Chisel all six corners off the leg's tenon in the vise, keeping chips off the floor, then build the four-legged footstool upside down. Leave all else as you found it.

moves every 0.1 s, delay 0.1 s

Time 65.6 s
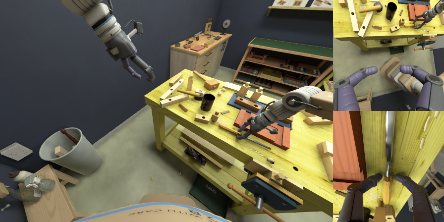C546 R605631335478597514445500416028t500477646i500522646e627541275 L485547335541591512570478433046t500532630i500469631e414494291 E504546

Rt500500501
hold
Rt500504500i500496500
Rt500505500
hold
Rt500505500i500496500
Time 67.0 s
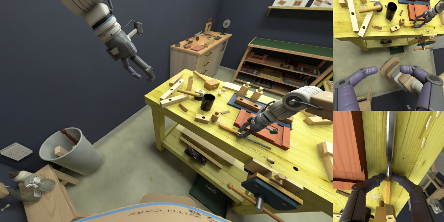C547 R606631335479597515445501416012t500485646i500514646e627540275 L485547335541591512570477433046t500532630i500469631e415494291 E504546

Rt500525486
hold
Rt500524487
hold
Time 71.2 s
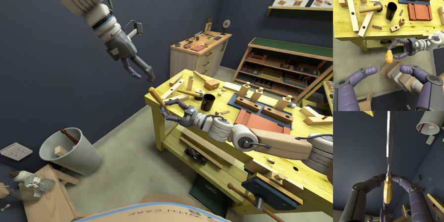C547 R501581337417505556449535421010t500487645i500514646e611569278 L485547335541591512570477433046t500532630i500469631e415494291 E504546

hold
L502506499501502500500t500497500i500505500
L505513499502505499500e500504503
L508519500502506499500t500497500i500504500e499506504
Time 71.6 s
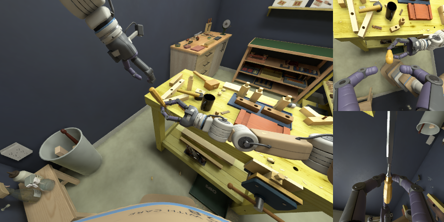C546 R501581338417505556449535421010t500487645i500514646e612569278 L485549335541590512569478431043t500530630i500471631e415495291 E504546

L509522500502505499500t500497499i500501499
L509523501t500495499i500504498
L510522501t500499500i500502500
L510520501t500498500i500505499
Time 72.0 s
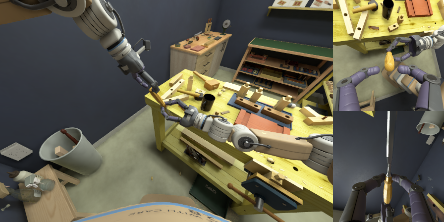C547 R501581338417505556449535421010t500487645i500514646e612569278 L489559336542590511565479427034t500526629i500475629e415498294 E504546

L510520501t500501501i500498501
L510520501
L509519501
L508517501
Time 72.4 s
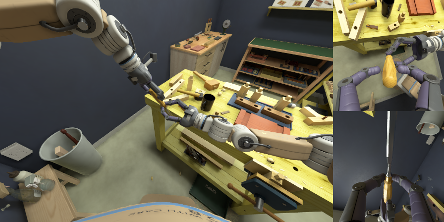C547 R501581337417505556449535421010t500487645i500514646e612569278 L494568337543590511565479427035t500526630i500475630e417503297 E504546

L506513501
L505510500
Rt500523488i500464477 L504506499
L502504499
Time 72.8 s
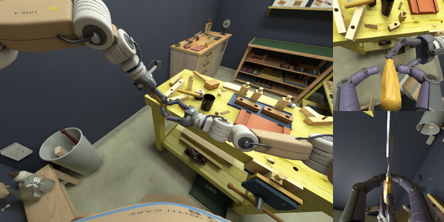C547 R501581337417505556449535421010t500487645i500514646e611569278 L496574338543590511565479427036t500527630i500474630e420507299 E504546

L501503499
hold
hold
hold
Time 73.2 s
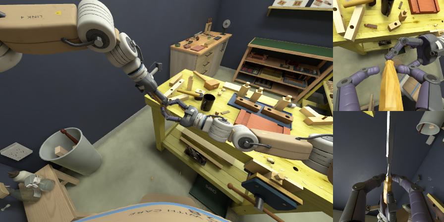C547 R501581337417505556449535421010t500487645i500514646e611569278 L497576338543590512565479427036t500527630i500474630e420508300 E504546

L500499498
Lt500494500i500505501
hold
Li500505500
Li500505500
Lt500499500i500506500
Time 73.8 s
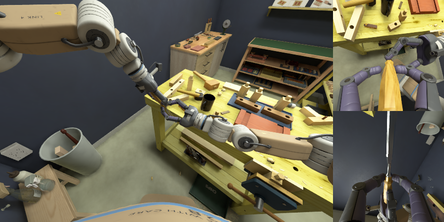C547 R501581337417505556449535421010t500487645i500514646e611569278 L497576338543590512565479427026t500521630i500479631e420508300 E504546

Lt500498500
Lt500497500i500505500
Lt500496500i500506500
Lt500499500
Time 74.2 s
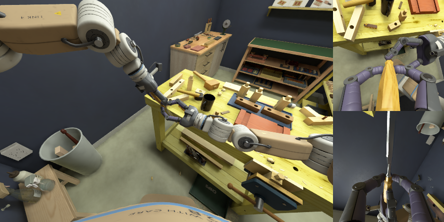C547 R501581337417505556449535421010t500487645i500514646e611569278 L497576338543590512565479427018t500519630i500484631e420508300 E504546

Lt500498498i500505497
Lt500492494i500513491
Lt500486491i500521485
Lt500485491i500522485
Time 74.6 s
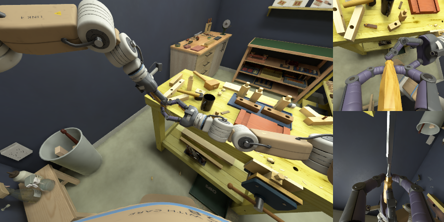C547 R501581337417505556449535421010t500487645i500514646e611569278 L497576338543590512565479427015t500518629i500487630e420508300 E504546

Lt500484492i500523486
hold
hold
Li500523484
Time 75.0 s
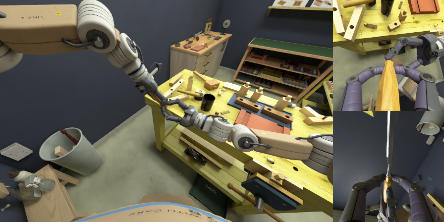C547 R501581337417505556449535421010t500487645i500513646e611569278 L497576338543590512565479427014t500516629i500486630e420508300 E504546

L499498499
hold
hold
hold
R500499498
L500497499
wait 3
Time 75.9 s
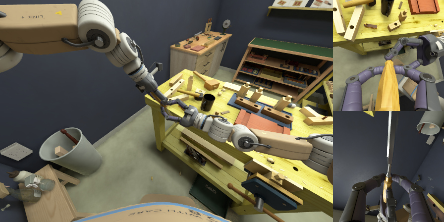C547 R501581337417505556449535421010t500487645i500513646e611569278 L497576338543590512565479427014t500516630i500486630e421508300 E504546

Rt500512495i500480491
Rt500501500i500499500
Rt500498500i500502500
Rt500496500i500504500
Rt500490500i500510500
Rt500483500i500516500
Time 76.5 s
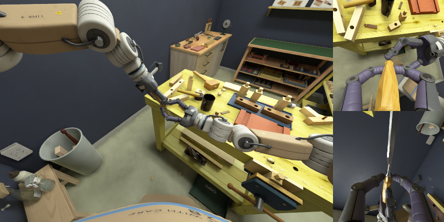C547 R501581337417505556449535421017t500483646i500516646e612569278 L497575338543590512565479427014t500516629i500486630e421508300 E504546

Rt500486500i500513500
Rt500493500i500508500 L499499498
hold
hold
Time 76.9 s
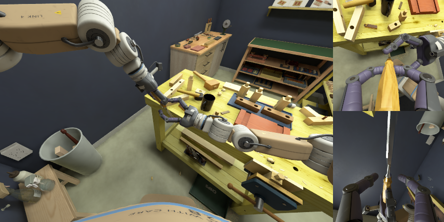C547 R501581337417505556449535421045t500468646i500530646e612569278 L497575338543590512565479427014t500516629i500486630e421508300 E504546

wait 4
R503499496
R511498491
R520498485
R527497481499500499500
